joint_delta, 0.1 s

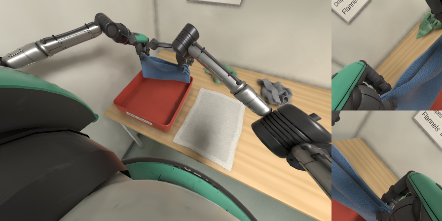R joints 66 -6 -66 77 17 -81 53, 541 173 1025, 17 0 -99, 95 26 17, 7, tips 16 30 125, 22 52 126, 4 52 126, -13 48 122, -28 49 109. L joints 43 80 -41 105 72 -45 10, 535 369 1028, 18 0 -98, -95 26 -18, 6, tips 17 -32 125, 20 -53 126, 4 -52 126, -13 -48 122, -27 -49 109. Torso joints 316. Base. Head 26 54. Camera 89 32 1358, 48 25 -84, 43 -90 -2

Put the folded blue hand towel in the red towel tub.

R502496500492500504498493t500517495i499489496m500496498r500499500l500500500 L503495501494501497495494t500485495i499509497m500504498r500501499l500500500 B500500500 E500500
